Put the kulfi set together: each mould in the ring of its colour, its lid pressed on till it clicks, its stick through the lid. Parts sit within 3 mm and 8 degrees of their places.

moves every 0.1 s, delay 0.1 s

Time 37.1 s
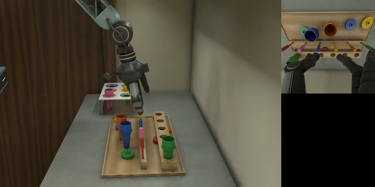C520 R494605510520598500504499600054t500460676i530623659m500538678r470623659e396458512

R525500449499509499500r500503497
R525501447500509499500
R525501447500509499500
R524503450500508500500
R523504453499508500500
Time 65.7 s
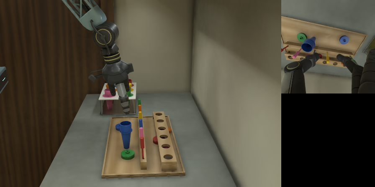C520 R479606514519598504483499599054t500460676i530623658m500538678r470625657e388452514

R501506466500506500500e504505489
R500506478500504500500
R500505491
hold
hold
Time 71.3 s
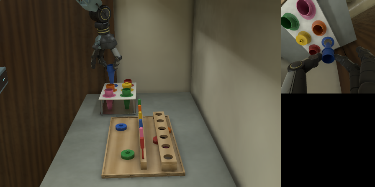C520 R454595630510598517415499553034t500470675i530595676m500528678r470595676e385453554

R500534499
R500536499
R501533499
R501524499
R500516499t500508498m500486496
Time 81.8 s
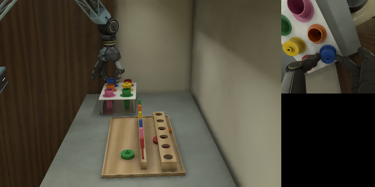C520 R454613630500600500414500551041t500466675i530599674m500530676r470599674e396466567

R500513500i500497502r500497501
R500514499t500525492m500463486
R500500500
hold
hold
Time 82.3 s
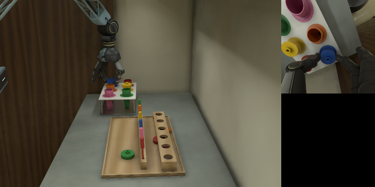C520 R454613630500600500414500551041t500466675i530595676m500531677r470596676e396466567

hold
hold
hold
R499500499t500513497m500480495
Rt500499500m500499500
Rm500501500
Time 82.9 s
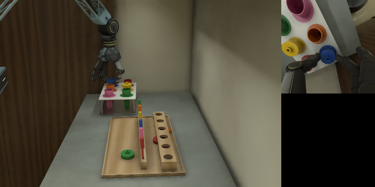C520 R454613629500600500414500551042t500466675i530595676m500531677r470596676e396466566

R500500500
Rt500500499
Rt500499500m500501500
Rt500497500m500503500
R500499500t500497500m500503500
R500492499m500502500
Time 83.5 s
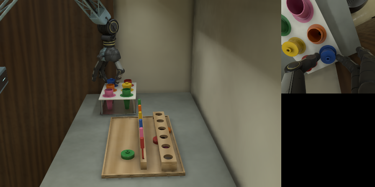C520 R454613629500600500414500551049t500463675i530595676m500535677r470596676e396466566

R501483498i500514492m500502500r500513493
R502471490500501500500t500499501i500517491r500517491
R504463479499503500500t500499501i500520488m500502501r500521487
R506468462500506500500i500516489r500517488
R508480450500508501500i500512490r500512491
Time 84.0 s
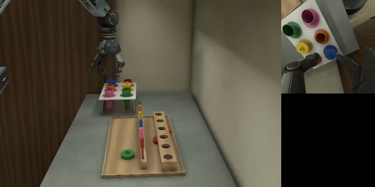C520 R455601624500600500415500553054t500460676i530614666m500538678r470614665e392460562

R510494443500509501500
R511502442500509501500i500504496r500503497
R510508441499510500500r500501499
R510510441499510500500t500498500m500501500
R510512442500509500500t500497500m500502500
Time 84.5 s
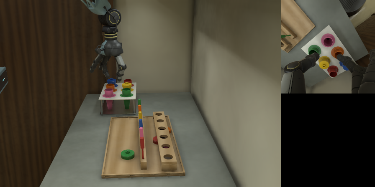C520 R461600595500600500425500567055t500460676i530624657m500538678r470624657e388454548

R510512443500509500500e503499482
R511511442500509500500m500502500
R509511443499509500500
R510512442499509500500
R510512442499509500500i500501500
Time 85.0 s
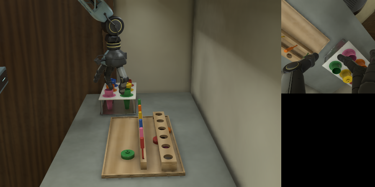C520 R466606566500600500437500578059t500458676i530624657m500540678r470624657e390454537

R510512442500509500500
R509512442500509500500
R509511442500509500500
R510511443499509500500
R510512443499509500500e510508480
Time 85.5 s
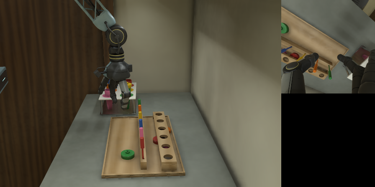C520 R472612536499600501450499587060t500458676i530625657m500540678r470624657e395457525

R510512442500509500500e510509480
R510512442500509499500e510510477
R509512442499509499500
R510512443499509500500
R509513443500509500500
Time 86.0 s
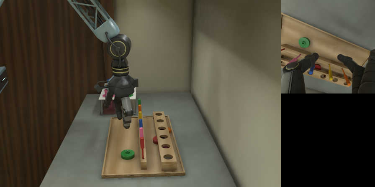C520 R477618507500600500465500594060t500457676i530625657m500540678r470624657e400462513

R509514445500509499500
R508514450499508499500
R506513464499506500500
R504511478
R501507490500502500500
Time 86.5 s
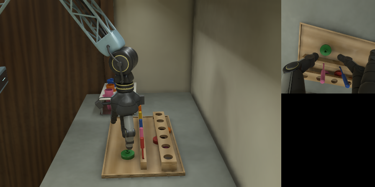C520 R482625483499600500478499597060t500457676i530625657m500540678r470624657e406470500

hold
hold
hold
R500505500
R500511501t500502500m500498500
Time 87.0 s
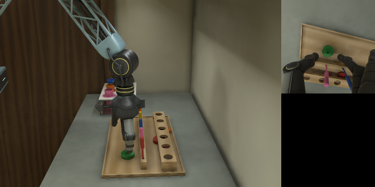C520 R482626482499600500479499598060t500457676i530625657m500540678r470624657e407471499

R500519501499499499500t500501500m500499500
R499522501t500504499i500498501m500494499r500498502
R499520501t500501500i500500499m500499500r500501500
R500514500500500500500i500501499m500499500
R500507500t500503500i500500501m500495500r500499501
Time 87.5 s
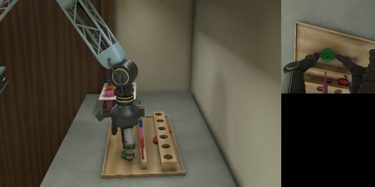C520 R482636482500600500478500598054t500460675i530623658m500537678r470625657e411476498

Rt500501500i500501500m500499500r500499500
Rt500501500m500499500
Rt500504499i500497502m500494499r500499501
Rt500506499i500492507m500492499r500497503
Ri500490508m500492499r500494505
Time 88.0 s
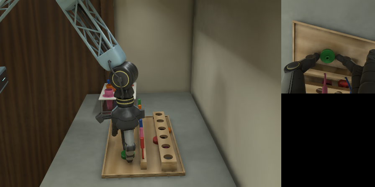C520 R482636482500600500478500598048t500462675i530621660m500533677r470620661e412477498

Rt500506500i500492506m500493499r500492506
Ri500493505r500492506
Ri500493505m500493499r500494504
Rt500506499i500493504m500492499r500494504
hold
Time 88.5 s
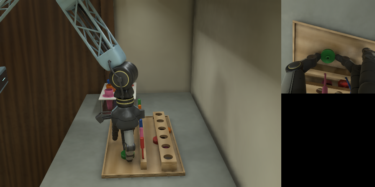C520 R482636482500600500478500598044t500465676i530609670m500531677r470610669e412477498

Ri500497502r500495503
R500500500i500495503
R500494500
R500485500i500498501r500497501e494492505
R500470501i500499500m500491498r500497501e487484508
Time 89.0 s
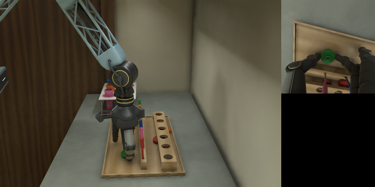C520 R482635482500600500478500598043t500465676i530601674m500531678r470604672e411476498

R500459504500501500500i500499500r500497502e481478509
R500450509500503500500i500498501r500495502e476473513
R499449516500505500500i500497501r500496502e476473517
R499455529500508501500e479475524
R499465541501510501500i500497501r500497501e484480528
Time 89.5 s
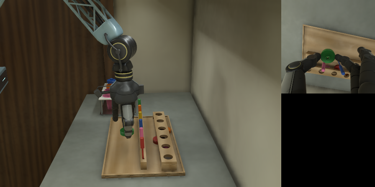C520 R482613487501600499483501599043t500465676i530598675m500531678r470598675e401464504

R499480550501513501500i500497501
R498491555500514500500
R498497557500515500500
R498498558500515501500
R499498557501515501500
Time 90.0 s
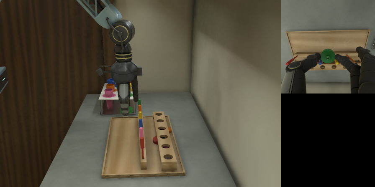C520 R480605513500600500507500600043t500465676i530595676m500531678r470595676e395457519

R499499558501515500500
R498499557501515500500
R498498557500515500500
R498498557500514500500
R498499558501514500500
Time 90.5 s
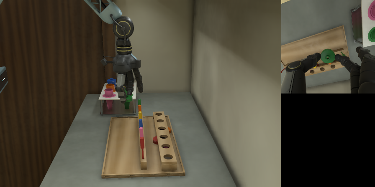C520 R479604542500600500534500594043t500465676i530595676m500531678r470595676e394456535

R498499557501515500500
R499498557501515500500e496504535
R498498558500515500500e496505536
R497500557500515500500
R498502554500514500500
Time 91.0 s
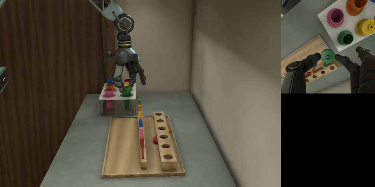C520 R477603572500600500558500582043t500465676i530595676m500531678r470595676e392458552

R499503549501513500500
R499504536501509500500
R499505520501505500500
R500504508
R500502504500501500500
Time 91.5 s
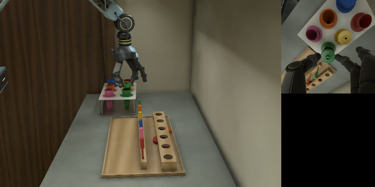C520 R476606590500600500571500570043t500465676i530595676m500531678r470595676e392462564

hold
hold
hold
hold
R500500500
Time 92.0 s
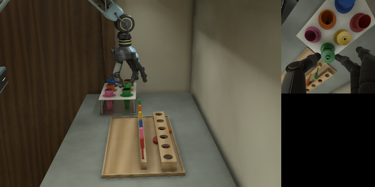C520 R476606591500600500571500570043t500465676i530595676m500531678r470595676e392462565

R500502500
R499505500
R498508500
R499509500
R499509500
R500509500
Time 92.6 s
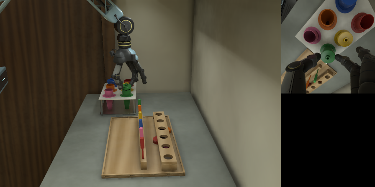C520 R476609591500600500571500570043t500465676i530595676m500531678r470595676e393463565

R499509500
R500508499
R500505499
R500502500
hold
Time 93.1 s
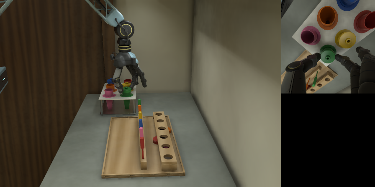C520 R476612591500600500571500570043t500465676i530595676m500531678r470595676e395465566

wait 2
R500503500t500512497i500504498m500482495r500505498
R500505500t500521494i500506497m500470489r500506497
R500507500t500526491i500503499m500462484r500503498
R500509500i500499501r500499500
R500510500i500497502r500497502
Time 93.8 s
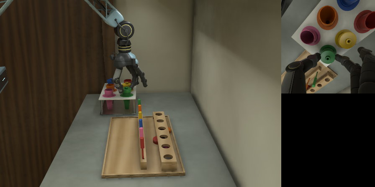C520 R476613591500600500571500570041t500466675i530599674m500530677r470599674e395465566

R500512500i500497501r500497502
R500513500i500497501
R501500500
R500499500
hold
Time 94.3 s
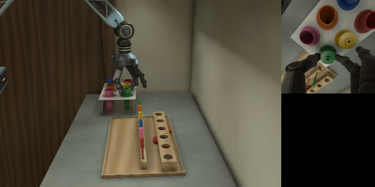C520 R476613591500600500571500570041t500466675i530595676m500530677r470596676e396465566

hold
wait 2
Rt500518495m500473491r500499500
Rt500505499m500492498
R500499500t500499500m500500501r500501500
Rm500501500r500501500
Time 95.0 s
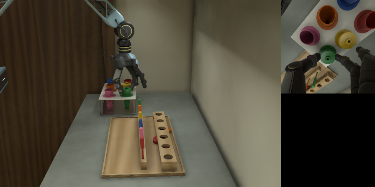C520 R476613591500600500571500570043t500465675i530595676m500531677r470595676e396465566

hold
Rt500499500
Rt500497500m500502500
Rt500497500
Rt500497500m500502500
